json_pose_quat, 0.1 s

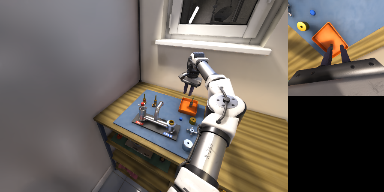R 908 -111 129, 0 0 -100, 61 79 0, 26. Base. Camera 255 22 527, 79 20 -58, 25 -97 0
{"arm": {"position": [0.908, -0.111, 0.129], "rotation": [0.003, 0.325, 0.946, -0.001], "gripper": 0.026}, "base": [0.000, 0.000, 0.000]}

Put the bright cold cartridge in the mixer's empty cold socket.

{"arm": {"position": [0.901, -0.056, 0.131], "rotation": [0.000, 0.406, 0.914, 0.002]}}
